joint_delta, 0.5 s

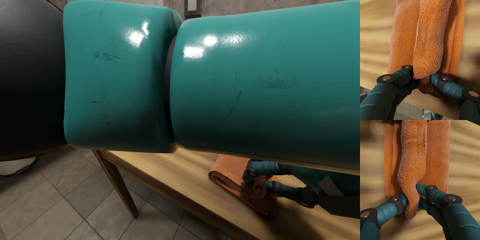R joints 43 55 -35 91 94 -82 -35, 439 -214 846, -12 51 -85, 43 80 42, 4, tips 0 -22 143, 12 -1 146, -12 0 146. L joints 73 -10 -77 84 37 -114 158, 321 -143 842, 44 24 -86, -43 -79 -44, 6, tips 0 22 144, 12 -1 147, -12 -2 147. Torso joints 485. Base. Head 0 34. Camera 196 0 1059, 83 0 -56, 0 -100 0

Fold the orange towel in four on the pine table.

R500500500500500500499513t500498501i500519500m500518501 L499499499497500501499517t500504500i500480499m500483500 B500500500
